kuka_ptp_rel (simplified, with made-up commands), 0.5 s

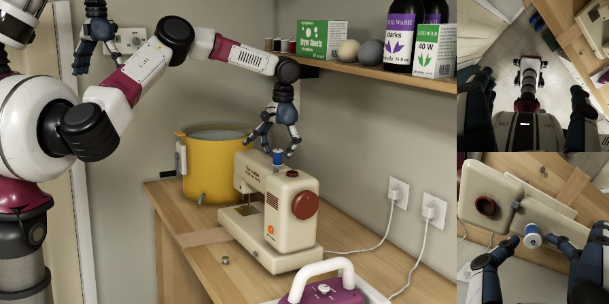R joints 123 1 -55 73 -132 74 44, 537 -506 1175, 1 6 -100, 19 98 6, 45, tips 0 -32 145, 23 98 133, 0 31 146, -23 103 129. L joints 137 11 84 85 136 97 -16, 389 -14 1398, 0 0 -100, 0 -100 0, 126, tips 0 76 145, 23 -74 147, 0 -74 147, -23 -74 147. Torso joints 334. Camera -707 -878 1561, 88 37 -29, 39 -92 0

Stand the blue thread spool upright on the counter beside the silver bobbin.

R: PTP_REL {A1 -0.36, A2 0.08, A3 0.13, A4 0.03, A5 0.24, A6 -0.33, A7 -0.11}
R: GRIP(14.9)
R: SET_thumb({thumb_x 0.0, thumb_y 13.5, thumb_z -1.9})
R: SET_index({index_x 0.0, index_y -4.9, index_z 5.0})
R: SET_middle({middle_x 0.0, middle_y -17.8, middle_z -3.4})
R: SET_ring({ring_x 0.0, ring_y -5.3, ring_z 3.9})
L: PTP_REL {A1 0.00, A2 -0.05, A3 0.00, A4 -0.04, A5 0.00, A6 0.01, A7 0.00}
